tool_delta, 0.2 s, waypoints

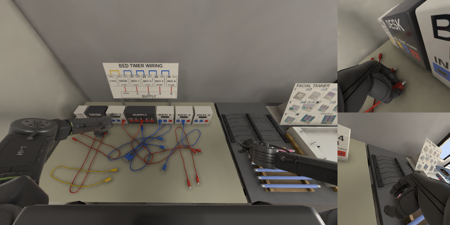R 379 572 229, -10 99 10, 71 0 71, 27, tips 13 19 104, 17 59 105, 3 59 105, -11 59 102, -23 62 91. L -446 691 396, 1 99 14, 100 0 -7, 8, tips 13 -28 104, 19 -49 106, 3 -49 105, -10 -45 102, -23 -45 92. Base. Head 0 50. Camera 705, 0 77 64, 100 0 0

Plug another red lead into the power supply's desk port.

R500500500500500500501t500500500i500501500m500500500r500500500l500499500 L501500494500500500492t503472487i497517493m501507497r500504498l499499500 B500500500 E500500
